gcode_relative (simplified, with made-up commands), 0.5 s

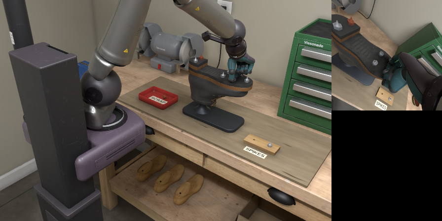R 522 -174 215, -2 0 -100, 99 11 -2, 4, tips 17 33 106, 18 59 108, 7 45 63, -10 42 56, -22 41 51. Base. Camera -453 -669 727, 66 55 -51, 65 -76 1

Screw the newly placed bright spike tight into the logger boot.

G91 G1 X-0.1 Y0.2 Z0.5 A0.0 B-0.3 C-17.5 S0.2
M100 (ring) 0.4 1.7 -0.8
